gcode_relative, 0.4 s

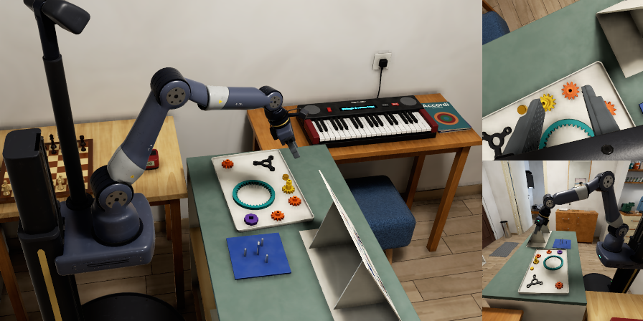R 669 98 242, 44 -7 -90, -14 -99 2, 44. Base. Camera 140 -1382 1378, 18 77 -61, 98 -21 3

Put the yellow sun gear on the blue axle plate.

G91 G1 X5.2 Y41.8 Z-82.1 A0.6 B1.2 C4.6 S44.3
